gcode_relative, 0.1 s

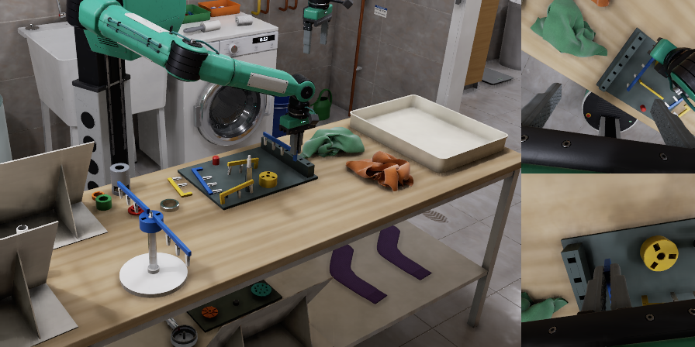R 686 -6 118, 0 0 -100, -39 -92 0, 7. L 653 150 415, 0 0 -100, 0 -100 0, 110. Base. Camera 1459 -1650 1017, -42 77 -48, 87 50 4

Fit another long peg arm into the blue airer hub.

T1 G91 G1 X-0.7 Y-7.1 Z9.9 A0.0 B0.0 C-1.0 S0.0
